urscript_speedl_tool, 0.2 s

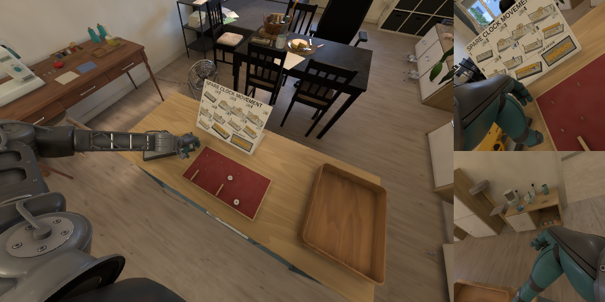R 503 494 -317, 26 57 78, 83 29 -49, 96, tips 15 -12 123, 21 106 124, 4 106 125, -13 107 122. L -178 667 408, -1 100 1, -50 0 -86, 61, tips 15 -9 125, 24 -85 126, 7 -85 126, -10 -40 66. Base. Head 36 59. Camera 786, 0 85 52, 100 0 0

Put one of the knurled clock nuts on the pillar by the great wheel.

speedl(in_tool([0.000, 0.000, 0.000, 0.00, 0.00, 0.00]), a=5) # right
rq_move(0) # right
set_thumb([0.000, 0.000, 0.000]) # right
set_index([0.000, 0.000, 0.000]) # right
set_middle([0.000, 0.000, 0.000]) # right
set_ring([0.000, 0.000, 0.000]) # right
speedl(in_tool([0.188, -0.008, -0.002, 0.04, 0.02, 0.76]), a=5) # left
rq_move(93) # left
set_thumb([0.000, 0.000, 0.000]) # left
set_index([0.000, 0.000, 0.000]) # left
set_middle([0.000, 0.000, 0.000]) # left
set_ring([0.000, 0.000, 0.000]) # left
set_base([0.000, 0.000, 0.00])
set_head([0.00, 0.00])
